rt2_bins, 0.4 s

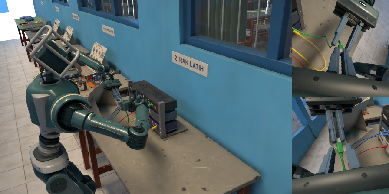R 396 -10 1059, -9 97 -22, 100 9 -1, 25. L 392 22 1074, 5 -74 -67, -93 -27 23, 7. Base. Camera -214 -1354 1742, 45 79 -41, 85 -52 -7

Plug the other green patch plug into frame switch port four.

0 128 128 128 128 128 128 196 128 128 128 154 243 247 244 128 128 128
